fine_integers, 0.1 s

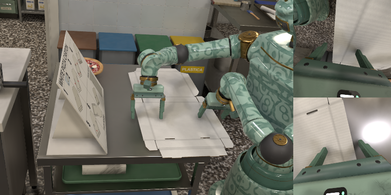R 631 -122 869, 9 34 -93, 97 -26 0, 99. L 370 -65 865, -4 -39 -92, 97 -25 6, 90. Base. Camera 1109 814 1578, -38 -77 -51, -92 39 10
63147,-12209,86869,-22916,-17617,-4232,9891,37045,-6543,86457,22388,17195,-3924,9044,0,0,0

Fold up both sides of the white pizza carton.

63180,-12281,87397,-22662,-17216,-3683,9591,36799,-6455,85180,21781,16178,-2457,8744,5,2,1
